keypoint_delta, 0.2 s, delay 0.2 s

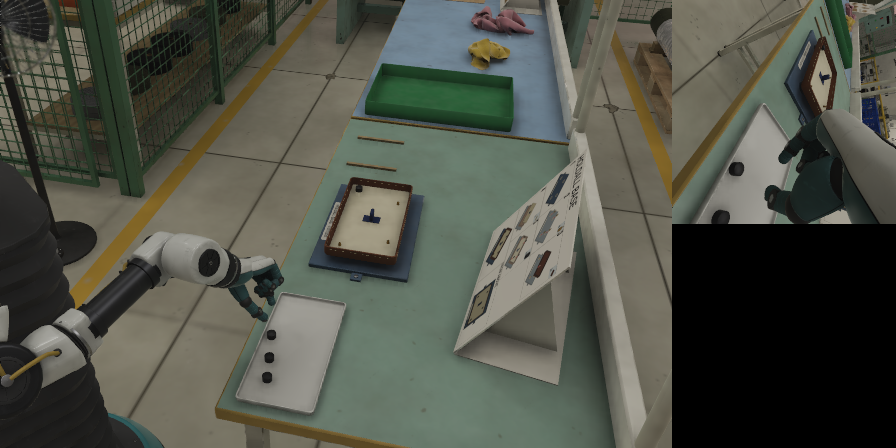R -107 801 846, 45 89 -10, 24 0 97, 15, tips 15 26 124, 15 68 125, 6 43 74, -10 40 66, -21 39 59. Base. Camera 1687, 2 58 81, 100 -3 0

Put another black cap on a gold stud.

R503520505500500496502501504t500500500i500500500m500500500r500500499l501500500 B501500500
